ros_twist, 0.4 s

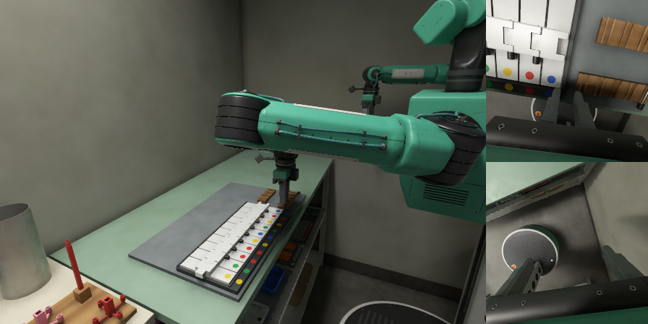R 361 -451 267, 0 0 -100, 0 -100 0, 110. L 477 149 65, 0 1 -100, 18 -98 -1, 21. Base. Camera 84 869 465, 59 -75 -30, -79 -61 -4

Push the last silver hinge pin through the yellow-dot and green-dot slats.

right_twist: {linear: {x: 0.000, y: -0.001, z: 0.000}, angular: {x: 0.00, y: 0.00, z: 0.00}}
right_gripper: {position: 0.110}
left_twist: {linear: {x: 0.017, y: -0.280, z: -0.003}, angular: {x: 0.00, y: 0.00, z: 0.00}}
left_gripper: {position: 0.021}
cmd_vel: {linear: {x: 0.000, y: 0.000}, angular: {z: 0.000}}
